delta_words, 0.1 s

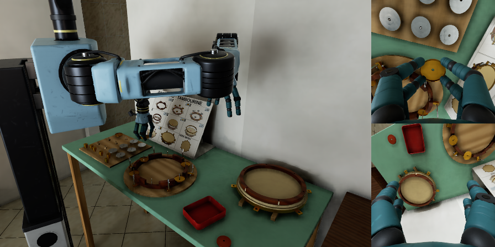R 134 287 851, 0 100 0, -46 0 89, 112, tips 19 -66 131, 19 66 131, -19 66 131, -19 -66 131. L -212 549 1158, 0 100 0, 45 0 89, 25, tips 19 20 130, 19 -22 130, -19 -21 130, -19 21 130. Base. Camera 651, 0 38 92, 100 0 0

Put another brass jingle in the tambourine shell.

R right 0 tipaway 0 L right 63 up 1 near 38 ccw 8 close 15t500491497i500515495m500514496r500486496 B500500500
